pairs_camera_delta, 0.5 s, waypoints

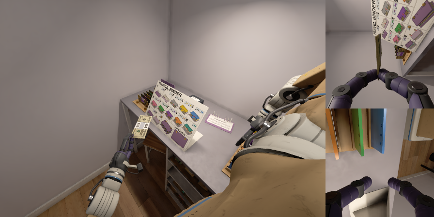R 362 159 574, -42 79 44, -69 4 -72, 24, tips 0 -21 146, 0 20 147. L -136 128 535, 14 -61 78, 4 79 61, 0, tips 0 4 145, 0 -8 146. Base. Head -40 39. Camera 666, 0 -77 -63

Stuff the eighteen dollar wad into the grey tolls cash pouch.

R: position x=+140 y=+36 z=+12 rotation rx=+15.5 ry=+11.2 rz=-14.6 thumb thumb_x=+0 thumb_y=+0 thumb_z=+0 index index_x=+0 index_y=+0 index_z=+0 | L: position x=+0 y=+0 z=+0 thumb thumb_x=+0 thumb_y=-29 thumb_z=-20 index index_x=+0 index_y=+42 index_z=-32 | base forward=+0 left=+0 turn_left=+0.0 | head pan=+0.1 tilt=+0.0
